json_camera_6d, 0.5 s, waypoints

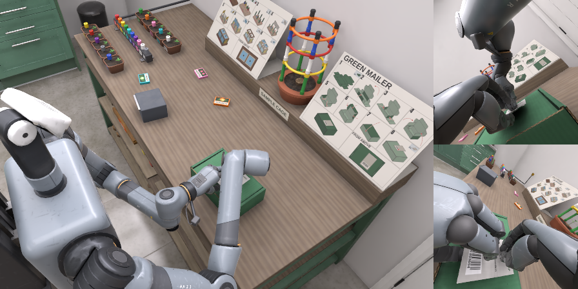R 75 100 1149, -3 65 76, -15 -76 64, 0, tips 17 42 122, 24 55 123, 6 55 123, -13 40 63. L 25 124 1105, 53 14 84, -54 82 20, 20, tips 17 -27 123, 25 -64 124, 6 -63 124, -13 -40 65. Base. Camera 1819, 2 -66 -75
{"right": {"position": [0.075, 0.100, 1.149], "rotation": [-0.989, 0.095, -0.114, -0.146, -0.757, 0.637], "gripper": 0.000, "thumb": [0.017, 0.042, 0.122], "index": [0.024, 0.055, 0.123], "middle": [0.006, 0.055, 0.123], "ring": [-0.013, 0.040, 0.063]}, "left": {"position": [0.025, 0.124, 1.105], "rotation": [0.660, 0.556, -0.505, -0.536, 0.820, 0.202], "gripper": 0.020, "thumb": [0.017, -0.027, 0.123], "index": [0.025, -0.064, 0.124], "middle": [0.006, -0.063, 0.124], "ring": [-0.013, -0.040, 0.065]}, "base": [0.000, 0.000, 0.000]}

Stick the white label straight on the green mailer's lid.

{"right": {"position": [0.075, 0.102, 1.151], "rotation": [-0.989, 0.094, -0.114, -0.146, -0.755, 0.639], "gripper": 0.012, "thumb": [0.017, 0.032, 0.124], "index": [0.025, 0.062, 0.125], "middle": [0.006, 0.060, 0.125], "ring": [-0.013, 0.040, 0.067]}, "left": {"position": [0.012, 0.130, 1.097], "rotation": [0.660, 0.556, -0.505, -0.536, 0.819, 0.202], "gripper": 0.020, "thumb": [0.017, -0.028, 0.124], "index": [0.025, -0.064, 0.124], "middle": [0.006, -0.064, 0.125], "ring": [-0.013, -0.040, 0.066]}, "base": [0.000, 0.000, 0.000]}
